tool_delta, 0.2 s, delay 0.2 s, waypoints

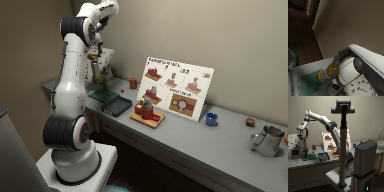R -326 270 976, -1 100 0, -99 -1 -11, 50, tips 21 30 176, 34 101 178, 9 102 178, -14 61 79, -31 60 72. Base. Camera 1388, -1 51 86, 100 1 0

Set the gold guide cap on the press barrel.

R500500520501501500486t501521496i497488497m500490497r500500500l501500500
